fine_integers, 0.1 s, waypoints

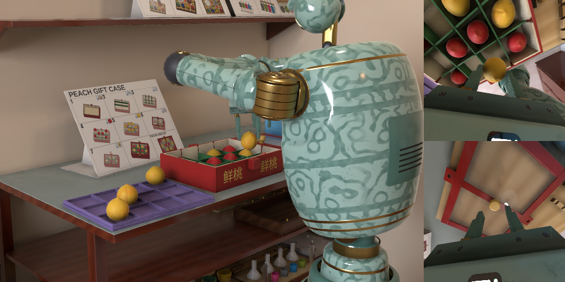R 626 -332 98, 0 0 -100, -71 -70 0, 46. L 414 -19 134, -8 1 -100, -69 -72 5, 49. Base. Camera -762 1310 523, 69 -69 -22, -70 -71 0
62611,-33198,9787,-28956,12175,-23,4601,41449,-1905,13439,28889,-11639,-1246,4871,0,0,0

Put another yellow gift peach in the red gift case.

62608,-33203,9792,-29012,12029,-39,4601,41511,-1919,12785,28875,-11636,-1048,4569,26,4,3
